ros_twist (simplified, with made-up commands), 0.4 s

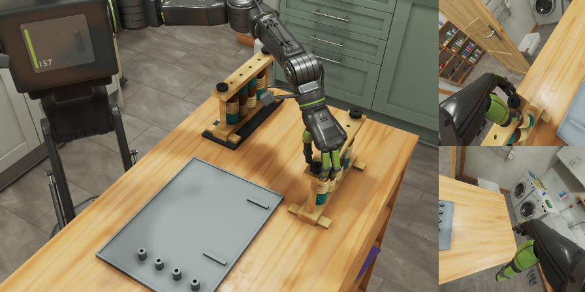R 579 -179 341, 0 0 -100, 100 0 0, 96, tips 15 -12 123, 21 106 124, 4 106 125, -13 107 122, -28 104 102. L 632 490 179, 1 1 -100, -99 -15 -1, 43, tips 15 -18 124, 24 -76 125, 7 -76 126, -10 -41 59, -22 -41 53. Base. Camera 1302 27 938, -71 24 -66, 34 94 -2

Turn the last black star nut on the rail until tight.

right_twist: {linear: {x: 0.000, y: 0.000, z: 0.000}, angular: {x: 0.00, y: 0.00, z: 0.00}}
right_gripper: {position: 0.096}
right_thumb: {thumb_x: 0.000, thumb_y: 0.000, thumb_z: 0.000}
right_index: {index_x: 0.000, index_y: 0.000, index_z: 0.000}
right_middle: {middle_x: 0.000, middle_y: 0.000, middle_z: 0.000}
right_ring: {ring_x: 0.000, ring_y: 0.000, ring_z: 0.000}
right_little: {little_x: 0.000, little_y: 0.000, little_z: 0.000}
left_twist: {linear: {x: 0.001, y: 0.001, z: 0.000}, angular: {x: -0.02, y: 0.01, z: 1.66}}
left_gripper: {position: 0.043}
left_thumb: {thumb_x: 0.000, thumb_y: 0.000, thumb_z: 0.000}
left_index: {index_x: 0.001, index_y: 0.008, index_z: 0.000}
left_middle: {middle_x: 0.000, middle_y: 0.005, middle_z: 0.000}
left_ring: {ring_x: 0.000, ring_y: 0.001, ring_z: 0.003}
left_little: {little_x: 0.001, little_y: 0.005, little_z: 0.005}
cmd_vel: {linear: {x: 0.000, y: 0.000}, angular: {z: 0.000}}
